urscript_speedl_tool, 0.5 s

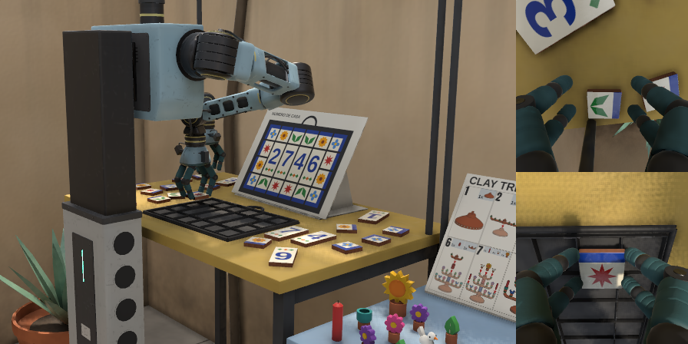R -173 397 1793, 0 100 0, 73 0 68, 45, tips 19 -30 131, 19 31 131, -19 30 131, -19 -31 131. L -174 394 2184, 0 100 1, -85 0 -52, 61, tips 19 38 131, 19 -39 131, -19 -39 131, -19 39 131. Base. Camera 442, 0 19 98, 100 -1 0

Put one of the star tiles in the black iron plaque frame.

speedl(in_tool([0.007, -0.005, 0.022, 0.00, 0.00, 0.00]), a=5) # right
rq_move(186) # right
set_thumb([0.000, 0.000, 0.000]) # right
set_index([0.000, 0.000, 0.000]) # right
set_middle([0.000, 0.000, 0.000]) # right
set_ring([0.000, 0.000, 0.000]) # right
speedl(in_tool([-0.050, 0.006, 0.014, -0.01, -0.07, 0.00]), a=5) # left
rq_move(117) # left
set_thumb([0.000, 0.000, 0.000]) # left
set_index([0.000, 0.000, 0.000]) # left
set_middle([0.000, 0.000, 0.000]) # left
set_ring([0.000, 0.000, 0.000]) # left
set_base([0.000, 0.000, 0.000])
